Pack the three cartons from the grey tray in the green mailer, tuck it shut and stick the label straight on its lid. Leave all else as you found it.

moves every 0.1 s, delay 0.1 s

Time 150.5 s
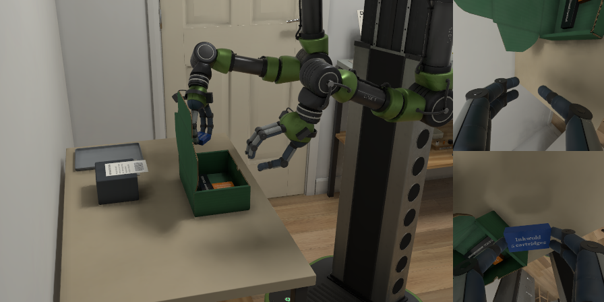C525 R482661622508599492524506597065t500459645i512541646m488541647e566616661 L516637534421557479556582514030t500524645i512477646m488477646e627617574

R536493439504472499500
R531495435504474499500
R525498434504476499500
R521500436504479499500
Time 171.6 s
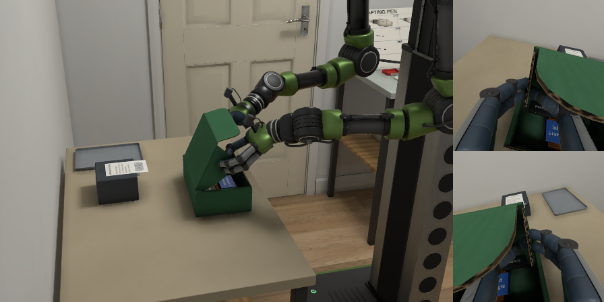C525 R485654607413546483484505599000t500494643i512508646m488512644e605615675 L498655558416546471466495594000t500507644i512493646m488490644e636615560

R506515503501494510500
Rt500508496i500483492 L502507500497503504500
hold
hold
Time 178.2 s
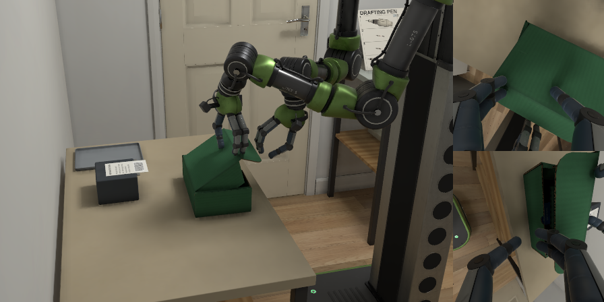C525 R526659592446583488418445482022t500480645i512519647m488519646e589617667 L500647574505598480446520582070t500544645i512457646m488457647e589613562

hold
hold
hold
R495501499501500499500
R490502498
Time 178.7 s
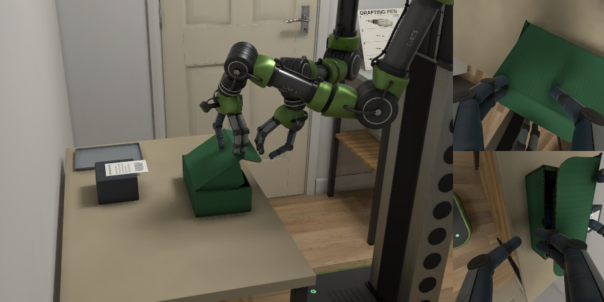C525 R526659591447584488418446481022t500480645i512519647m488519646e588617666 L500647574505598480446520582070t500544645i512457646m488457647e589613562

R488506497501500498500 L501500500
R490511498
R491513498m500500501 L500499500
R491514498
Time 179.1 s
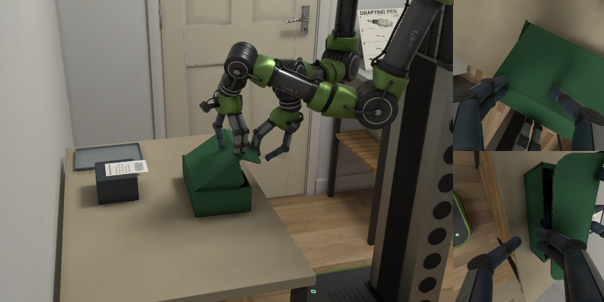C525 R523661591448585488417447481021t500480645i512518646m488518646e586617663 L500647574505598479446520582070t500544645i512457646m488457647e589613562

R488512497i500502500m500502501 L501500500
R484511497500500501500
R481509496499500502500 L502501500
R480508495499500505500i500503501m500503501 L502502500
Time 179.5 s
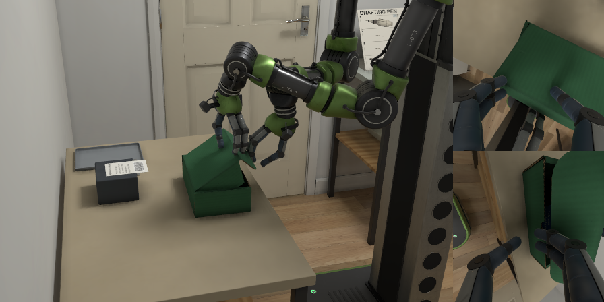C525 R519665590448585489417447481021t500480645i512517646m488517646e584617661 L500647574505598479446520582070t500544645i512457646m488457647e589613562

R481507496498500507500 L503502500
R482505496498500510500i500504501m500504501 L504503501
R486503497498500510500m500504501 L504504501
R491501498498500509500 L504505501
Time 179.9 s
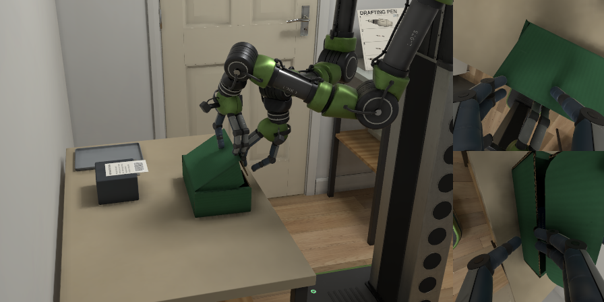C525 R513668588442581487422441482021t500480645i512518646m488517646e584617661 L500648574505598480446520582071t500545645i512457646m488457647e590613562

R496501499498500507500i500504501m500505501 L505505501
R498500500498500507500 L506506501
R500501500498500506500 L506507501
R501500500499500506500i500504501m500505501 L507509502
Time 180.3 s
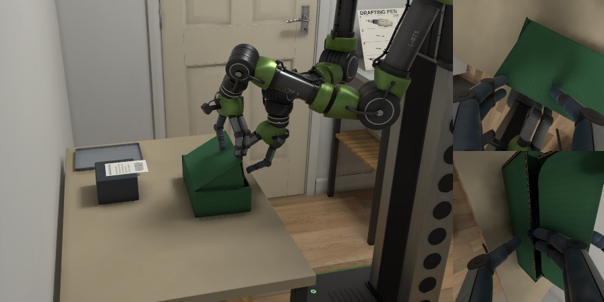C525 R511668588436576486426435483021t500480645i512518646m488518646e585617662 L501649574505598480446520582071t500545645i512457646m488457647e591614562

R503499501 L507510502
R504499501i500504501 L508510502
Ri500504501m500505501 L506508501t500499501
R502499501
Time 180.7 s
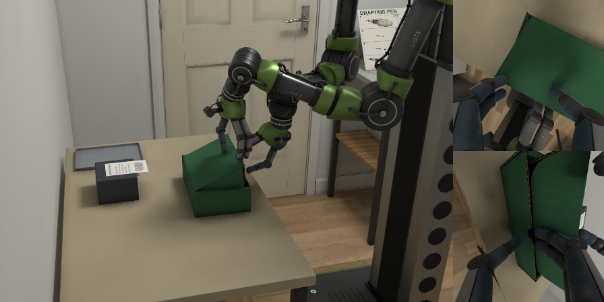C525 R511668588433572485430431484022t500480645i512519646m488519647e587617664 L502651575505598480446520582071t500545645i512457646m488457647e593614562

hold
Lt500498500
R500499500i500504501
hold
R504498501500500501500 L503503500
R512496502 L504505501t500498500
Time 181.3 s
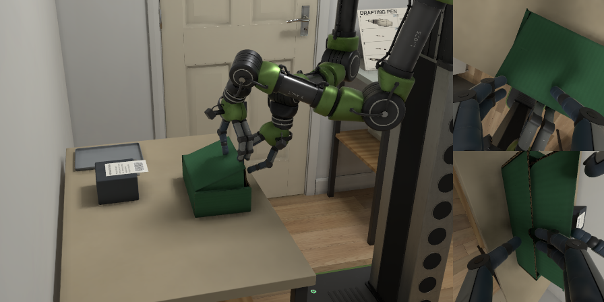C525 R512668588433572485430431484022t500480645i512519647m488519646e587617664 L503652575505598480446520582071t500545646i512457646m488457647e593614562

R519494504i500504501m500505501 L505508501
R524493505499500501500i500502501m500503501 L505510501
R517491512i500498499m500498499 L506512501
R500488523498499500500i500497499m500496499 L506514501
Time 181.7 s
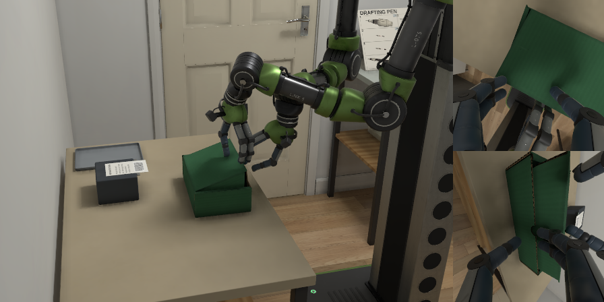C525 R516667589432571485430430484026t500480645i512522647m488523647e589617667 L504654575505598480446520582070t500544646i512457646m488457647e594615562

R479485534497498499500 L506515501
R462482541496498499500 L505516501
R451482542496497499500 L505516501t500499499
R444482540496497499500 L504515501
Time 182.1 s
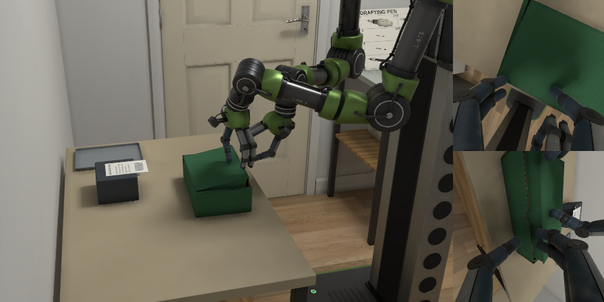C525 R511662599433571481430430485023t500480645i512520647m488519647e593617671 L505659575505598479446520582069t500543646i512457646m488457647e597615562

R439484535497497500500 L504513500
R435487529497497500500 L503511500
R433491519499497501500 L502509500t500501501
R431495507 L502506500
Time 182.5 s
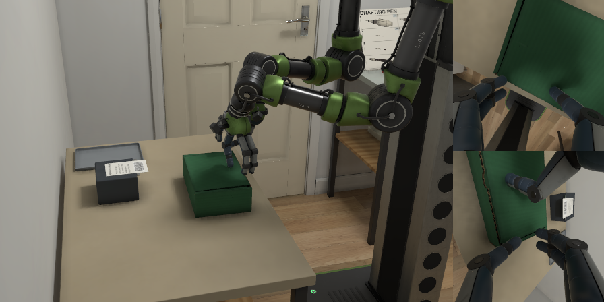C525 R491657609434571475430430485023t500480645i512520647m488519647e586617665 L506663575505598479446520582069t500543645i512457646m488457647e598615562

R432500492501499503500 L501504500t500501501
R435504478502501503500
R441508466503502504500 Lt500502500
R446509457504503504500
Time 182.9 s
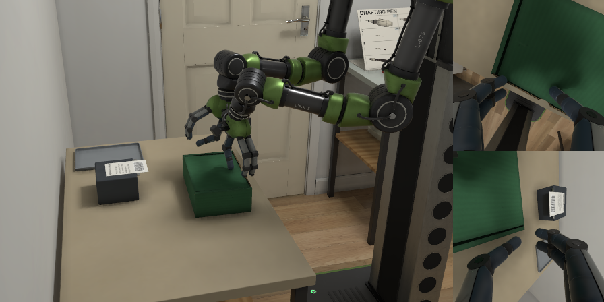C525 R472657608433570475431429484023t500480645i512520647m488519647e574616659 L506664575505598480447520582068t500542645i512457646m488457647e598615562

R451510453504503504500
R455509454503503504500 Lt500503500
R461507462502502503500
R470504474 Lt500503501
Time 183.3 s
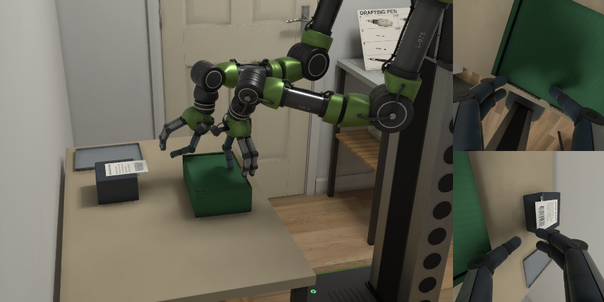C525 R453661593429568480434427483023t500480645i512520647m488519647e554608645 L506664575505598480447520582069t500543645i512457646m488457647e598615562

R480502485501501502500 Lt500504501
hold
hold
R499499500500500500500
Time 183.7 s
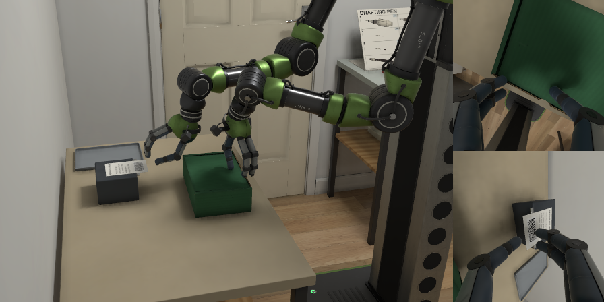C525 R447662588428567482435426483023t500480645i512520647m488519647e549605641 L506664575505598480447519582069t500543646i512457646m488457647e598615562

R500499500 Lt500504500
hold
R500501500499500501500 L501500500t500498500i500504500m500504500
R498510501498500508500 L501494501t500489500i500512500m500512500
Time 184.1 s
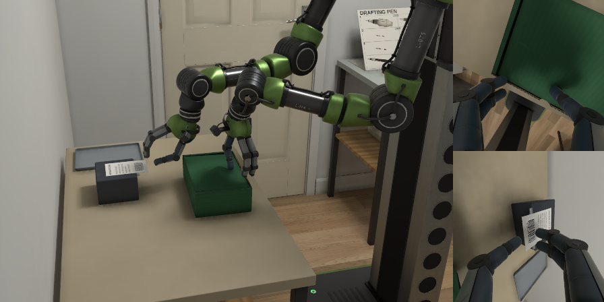C525 R447662588428567482435426483023t500480645i512520647m488519647e548604641 L506664575505598480447519582069t500543646i512457646m488457647e598615561

R495519501496500514500 L500486498500500500500t500488500i500512500m500512500
R488521500496500515500 L496479488502504501500t500488500i500512500m500512500
R483515498496500512500 L490476474504509502500t500488500i500512500m500512500
R484508497 L484478460506513503500t500488500i500512500m500512500
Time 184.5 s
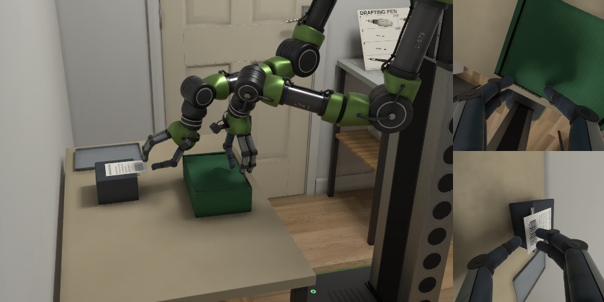C525 R445666588422559480443419485023t500480645i512520647m488519647e551606642 L506661575505598480447519583046t500532646i512469647m488468647e598615561

L479480449508516504500t500496499i500502499m500503499
L477483443508517504500t500491497i500507498m500507498
R500499500500500501500 L477484441508516504500t500498500i500501500m500502500
L478485445507515504500t500492498i500506499m500506499
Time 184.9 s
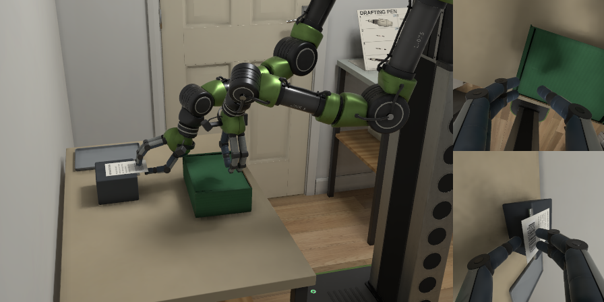C525 R440668587418554479448416487023t500480645i512520647m488519647e549605641 L499654558498599488462510592023t500520644i512480645m488479646e591614556

L481486452507513504500t500489496i500509498m500509498
L486489463505510503500t500500501i500500501m500500501
L490491474504507502500t500506503
L495495485502504501500i500496502
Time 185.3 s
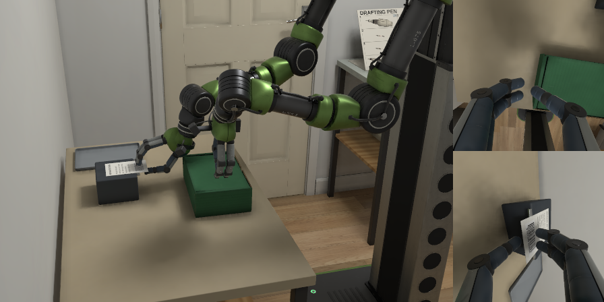C525 R440668587418553479449415487023t500480645i512520647m488519647e549605641 L493650544493600496475502597014t500514644i512484645m488484646e583611550

hold
L500498498
hold
hold
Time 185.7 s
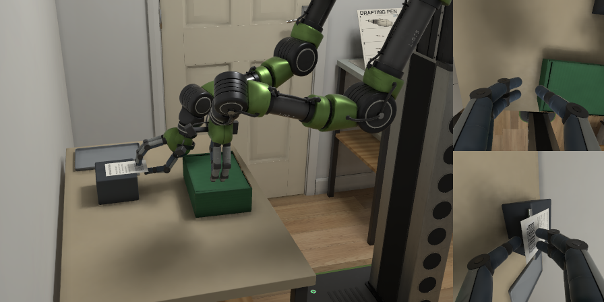C525 R440668587418553479449415487023t500480645i512520647m488519647e549605641 L492650541492600498478500597022t500520646i512481647m488481647e582610549

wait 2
R500497501t500504500i500496500m500496500
R500495501i500495500m500495500
R500493501t500504500i500495500m500495500
R501492501t500504500i500495500m500495500
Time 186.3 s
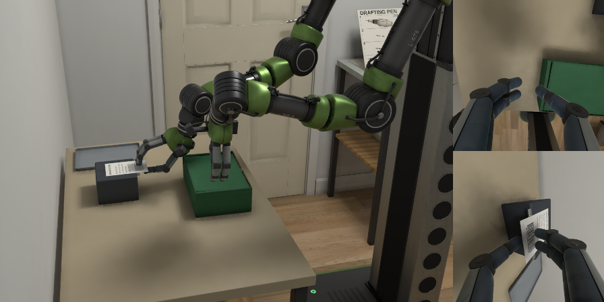C525 R440668587418553479449415487017t500482645i512517647m488517647e549605641 L492649541492600498477500597022t500520646i512481647m488481647e582610549

R501492501t500504500i500495500m500495500
R501492501t500504500i500495500m500495500
R501494500t500504500i500495500m500495500
Rt500504500i500495500m500495500
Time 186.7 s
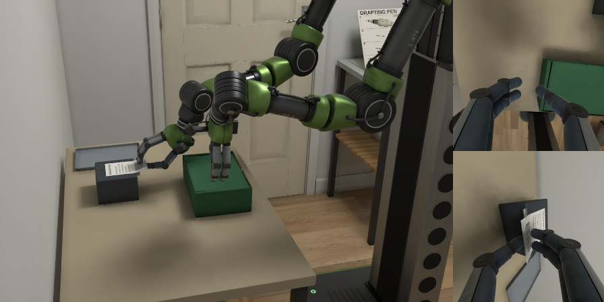C525 R440665587418553479449415487006t500488645i512510647m488510647e549605642 L492649541492600498477500597022t500520646i512481647m488481647e582610549

Rt500504500i500495500m500495500
Rt500504500i500496500m500496500
Rt500501500i500499500m500499500
Rt500504498i500496498m500496498
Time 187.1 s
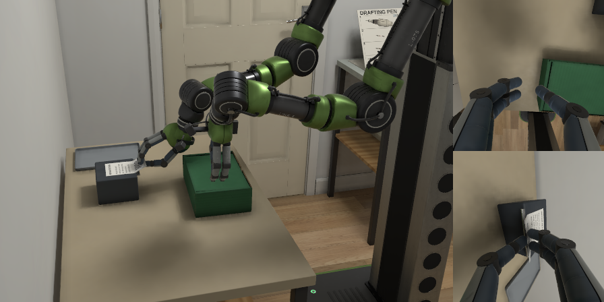C525 R440665587418553479449415487000t500491646i512507647m488507647e549605642 L492649541492600498477500597022t500520646i512481647m488481647e582610549

R502493501t500508495i500493496m500493496
R505482502t500510495i500492496m500492496
R513471503500500501500
R524462503500500502500m500492497
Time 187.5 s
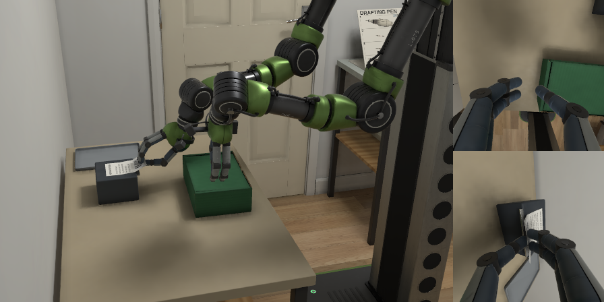C525 R440663587418553479449415487000t500492645i512506646m488506646e550605642 L492650541492600498477500597022t500520646i512481647m488481647e582610549

R538464501499500505500i500492497
R553475498498501509500
R564488496497501512500
R571496494497501513500
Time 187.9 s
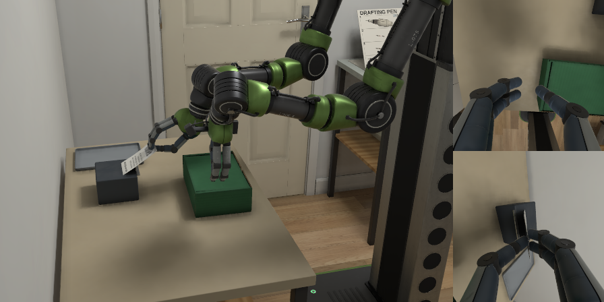C525 R452652587415548478453412488000t500493644i512505646m488505646e565612648 L492649541492600498477500597022t500520646i512481647m488481647e582610549

R573498494496501514500
R574499495496501514500
R574499495496501515500
R574500495497501515500
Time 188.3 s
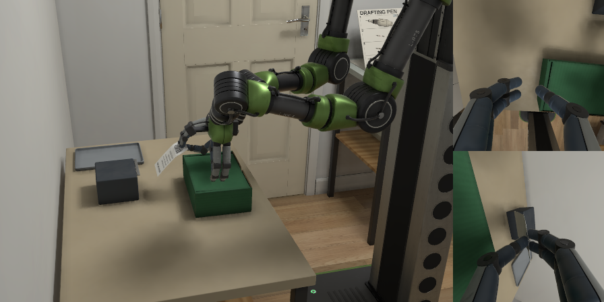C525 R475651585409535478466406492000t500492644i512505647m488505647e582617659 L492649541492600498477500597022t500520646i512481647m488481647e582610549

R567499495497501513500
R555499496497500511500
R538499497
hold
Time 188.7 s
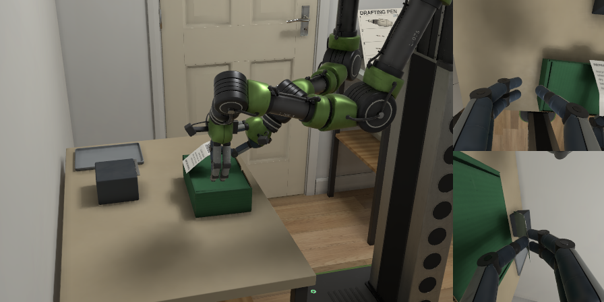C525 R493651584405522478478403495000t500493644i512505647m488505647e589617668 L492649541492600498477500597022t500520646i512481647m488481647e582610549

R509500499499500502500
R503499500
hold
hold
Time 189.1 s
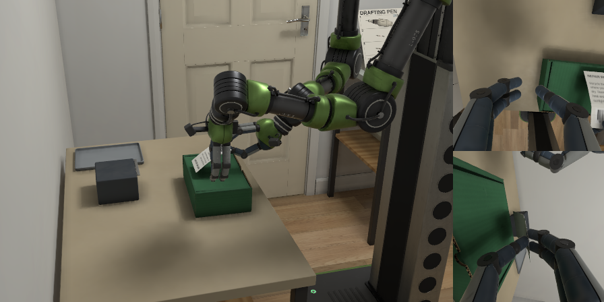C525 R498651583404519478482402496000t500493644i512505647m488505647e591617670 L492650541492600498477500597022t500520646i512481647m488481647e582610549

R503507500502500495500 L497502520500501499500
R504515500503500489500 L492505539500501498500
R506518500504500484500 L488508555500501497500
R506516501504500481500 L486508561501500497500
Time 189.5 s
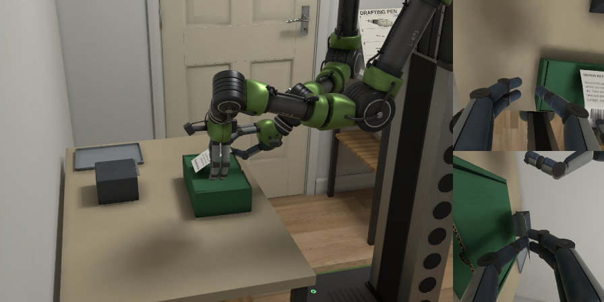C525 R499654583406525479476403494000t500493644i512505647m488505647e590617669 L490650547493600498478500598022t500520646i512481647m488481647e580610552

R506512502504501480500 L486508563501500496500
R506511502504500480500 L486508562
R505510501504500480500 L488512558501500497500
R504511500505500480500 L490517550501500497500
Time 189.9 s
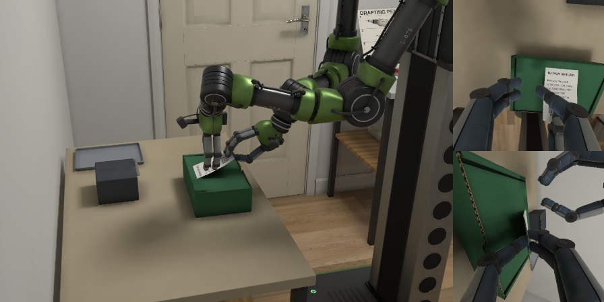C525 R501658584412543480458410491000t500493644i512505647m488505647e588617666 L486653564497600499478501598022t500520646i512481647m488481647e577608556

R502511500505500480500 L493525535
R500511500504500481500 L497530519
R499508500503500486500 L500528508
L504521502
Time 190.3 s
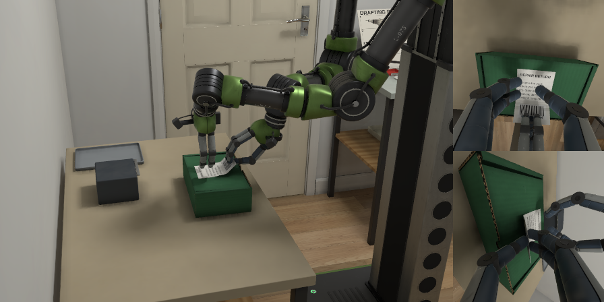C525 R502662584423561483440421486000t500493644i512505647m488505647e585617661 L483660577500600499478501598022t500520646i512481647m488481647e573607560

L513513503
L520507504
L520504504
L516506503
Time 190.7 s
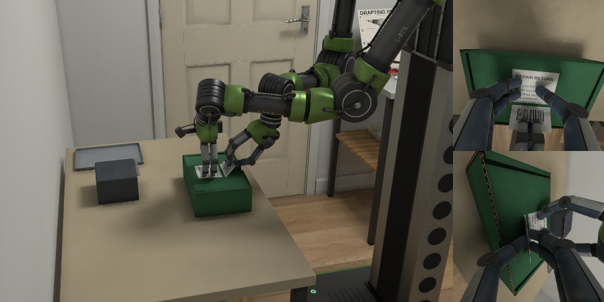C525 R501664584427567484435426485000t500492644i512505647m488505647e583617659 L486665578500600500478500598022t500520646i512481647m488481647e578609560

Lt500501500
hold
hold
R500497500t500506498i500494497m500494497 L504506501
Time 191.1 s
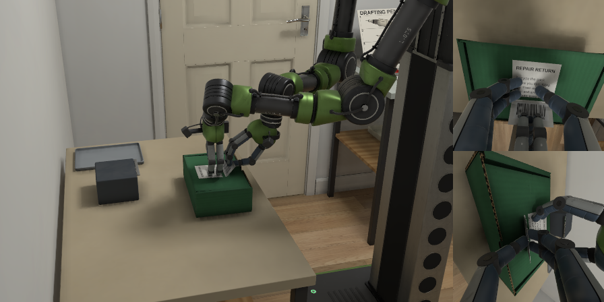C525 R501663584427567484435426485000t500492644i512505647m488505647e583617659 L488666579499600500478500598021t500519645i512482646m488481647e579610560

R500495500t500502499i500498499m500498499 L504507501i500499501
R500493500t500499500i500501500m500501500 Lt500502501
R500492500t500498500i500502500m500502500 Li500498501
R500491500t500498499i500504500m500504500
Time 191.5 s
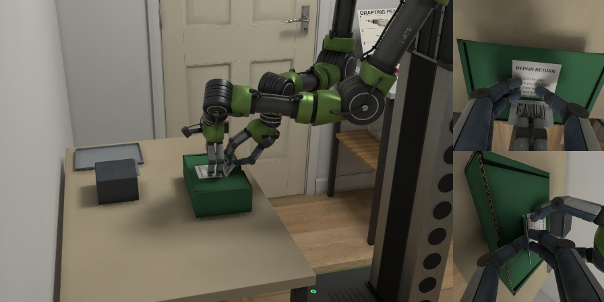C525 R501663584427567484435426485000t500491645i512506647m488505647e583617659 L488666579499600499478500598021t500519645i512482646m488481647e579610560

R500491500t500498499i500505500m500505500 Lt500503501
R501492500t500492499i500512500m500512500
R502493500t500492499
Rt500493498
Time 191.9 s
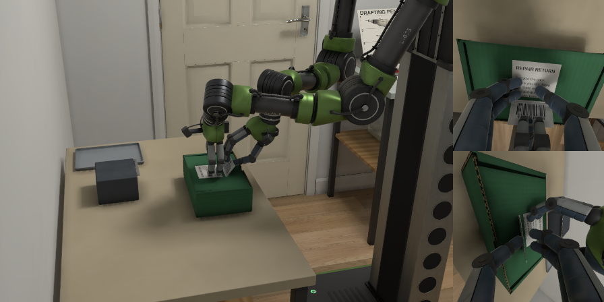C525 R500661584427567484435426485017t500480646i512514646m488514646e582617658 L488666579499600499478500598021t500519645i512482646m488481647e579610560

R504495501
R504495501 L503507500t500504501
R505495501t500502499 Lt500504502i500497501
Rt500504499
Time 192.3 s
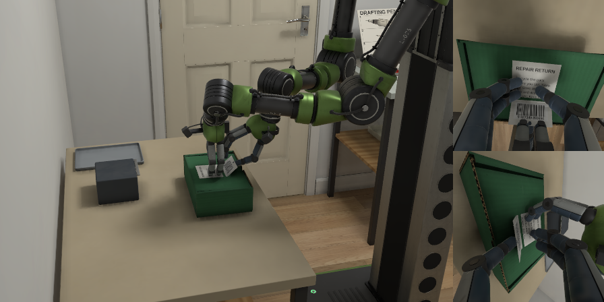C525 R501660584427566484435425485029t500472645i512519646m488519646e582617658 L489666579499600500478500598021t500520645i512482646m488481646e579610560

R505495501t500505499 Li500497502
R505495501t500506499
R505495501t500507499
R505495501t500507498 Lt500505502i500497502
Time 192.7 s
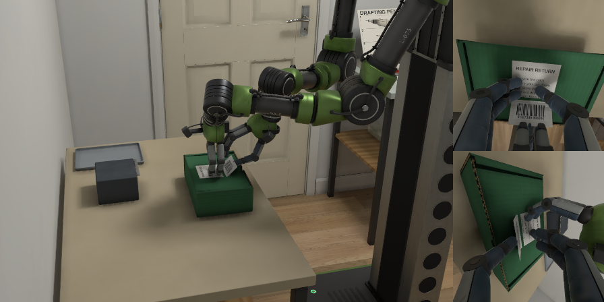C525 R501659584427566484435425485028t500474646i512519647m488519646e583617659 L489666579499600500478500598021t500519645i512482646m488481647e579610560

R505495501t500507498
R506494501t500507498 Li500496502
R506494501t500508498
R506494501
